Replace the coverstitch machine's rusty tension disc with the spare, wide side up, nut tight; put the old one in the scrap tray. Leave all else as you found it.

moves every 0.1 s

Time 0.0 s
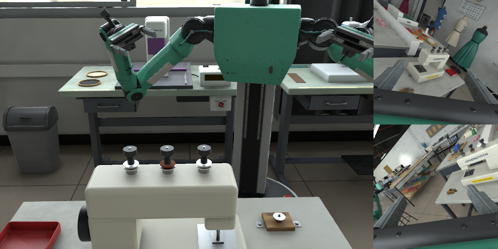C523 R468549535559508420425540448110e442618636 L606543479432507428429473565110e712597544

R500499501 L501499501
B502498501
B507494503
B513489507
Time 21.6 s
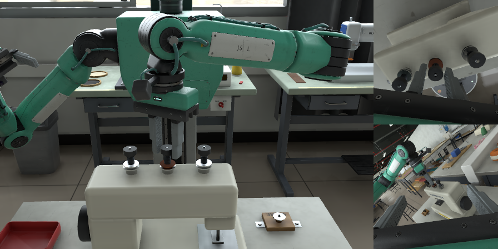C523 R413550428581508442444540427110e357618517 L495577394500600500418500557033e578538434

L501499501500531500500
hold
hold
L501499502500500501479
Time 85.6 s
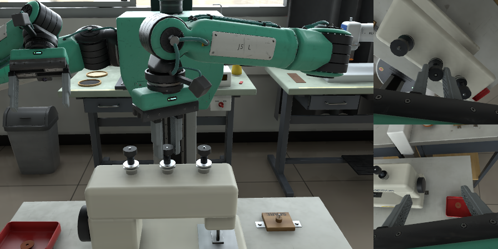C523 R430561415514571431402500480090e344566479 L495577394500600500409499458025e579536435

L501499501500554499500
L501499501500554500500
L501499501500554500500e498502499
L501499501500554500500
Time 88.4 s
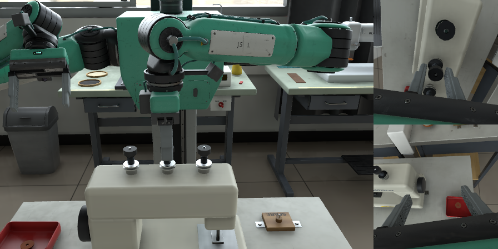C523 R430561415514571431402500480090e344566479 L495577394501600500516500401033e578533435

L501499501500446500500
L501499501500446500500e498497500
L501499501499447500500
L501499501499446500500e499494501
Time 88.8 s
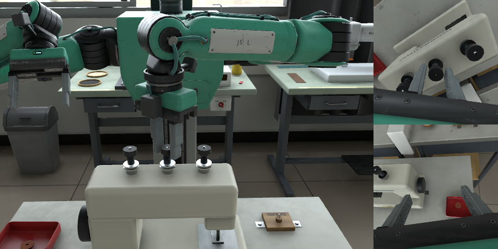C523 R430561415514571431402500480090e344566479 L495577394501600500583499444033e578531435

L502499501500446501500
L501498501500446501500
L501499501500446500500e498494501
L501499501500446500500
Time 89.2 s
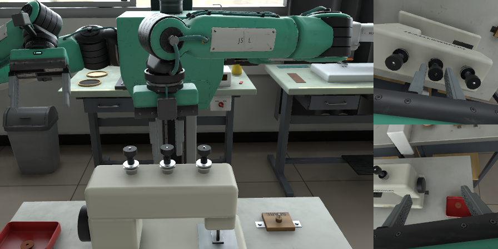C523 R430561415514571431402500480090e344566479 L496577394500600501597499523033e578528436

L501499502500446500500e500493502
L501499502500446500500
L501499501499447500500
L501499501499446500500e499493502
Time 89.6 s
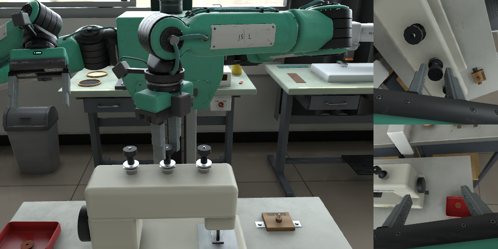C523 R430561415514571431402500480090e344566479 L495577394500600500549500587033e578525437

L501499501500446501500
L501499501500450501500e497492501
L501499501500469500500
hold
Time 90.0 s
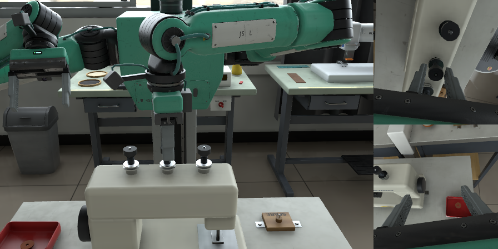C523 R430561415514571431402500480090e344566479 L495576394500600500484499599033e578521438

hold
L502499501500500500479
hold
hold
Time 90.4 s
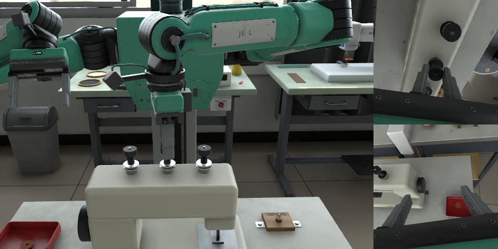C523 R430561415514571431402500480090e344566479 L495576394500600500482499598025e578521438

hold
L501499502500504500500
L501499502500523500500
L501499502500544500500
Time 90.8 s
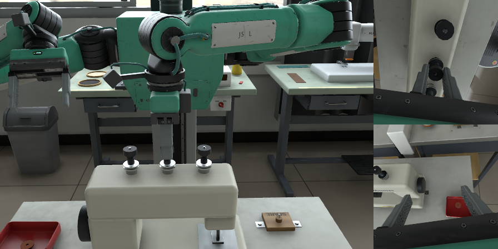C523 R430561415514571431402500480090e344566479 L495576394500600501507499600025e578522438

L501499502500553500500e499509497
L501499502500554500500
L501499502500554500500
L501499502500554500500e499508498
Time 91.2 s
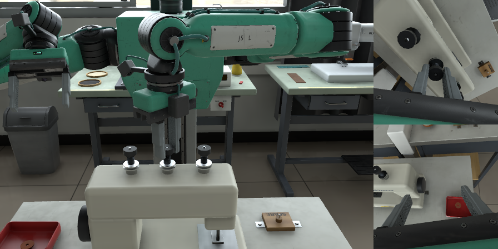C523 R430561415514571431402500480090e344566479 L495577394500600500578499563025e578526436

L501499502500553500500
L501499502500554500500
L501499502500554500500e498507498
L501499502500554500500
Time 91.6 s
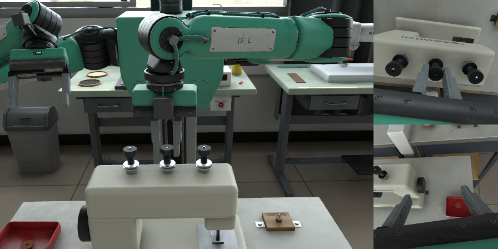C523 R430561415514571431402500480090e344566479 L495577394500600500599500486025e579529436

L501499502500554500500e498506498
L501499502500554500500
L501499502500554500500
L501499501500554500500e499505499
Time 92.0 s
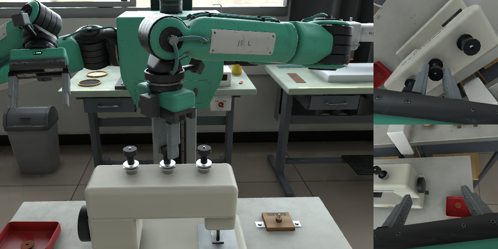C523 R430561415514571431402500480090e344566479 L495577394500600500557500418025e579532435

L501499501500553500500
L501499501500554500500
L501499501500554499500e498505499
L501499501500553499500
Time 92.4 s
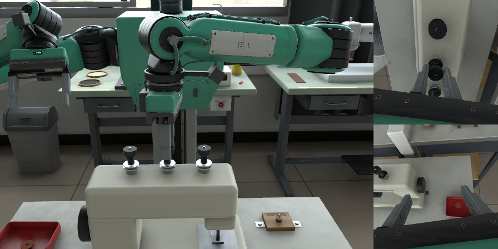C523 R430561415514571431402500480090e344566479 L495577394500600500479500402025e579534435

L501499501500553500500
L501499501500554500500e499504499
L501499501500554500500
L501499501500554500500
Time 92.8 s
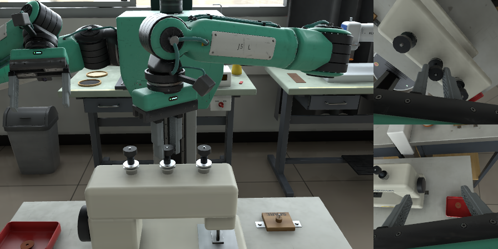C523 R430561415514571431402500480090e344566479 L495577394500600500414500449025e579536435

L501499501500554500500e498503499
L501499501500554500500
L501499501500554499500
L501499501500553499500e499503500
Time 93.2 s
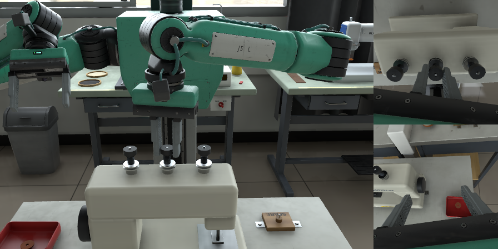C523 R430561415514571431402500480090e344566479 L495577394500600500404500528025e578538434

L501499501500554500500
L501499501500551500500
L501499501500531500500
hold
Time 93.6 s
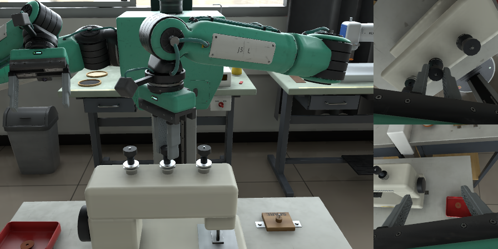C523 R430561415514571431402500480090e344566479 L495577394500600500436499577025e578539434

hold
hold
L501499501499500500510
L501499501500500500508
L501499501500500500500
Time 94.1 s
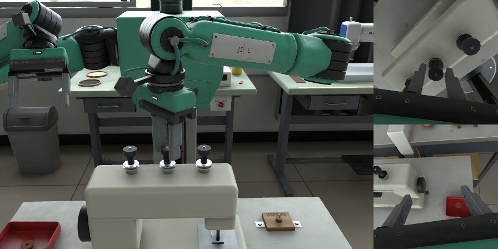C523 R430561415514571431402500480090e344566479 L495577394500600500436500577033e578539434

hold
L501500502500488500500e499497500
L501500502500466500500
L501499501500451500500
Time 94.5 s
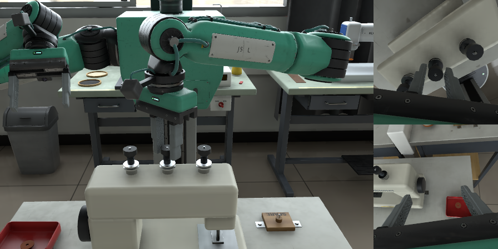C523 R430561415514571431402500480090e344566479 L495577394500600500419500559033e578538434

L501498501500447500500e498496500
L501499501500446500500
L501499501499446500500
L501499501499446500500e500495501
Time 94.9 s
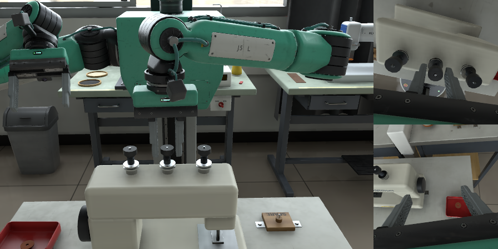C523 R430561415514571431402500480090e344566479 L495577394500600500402500482033e578537434

L502499501500446500500
L501499502500446500500
L501499501500446500500e498497500
L501499501500446500500
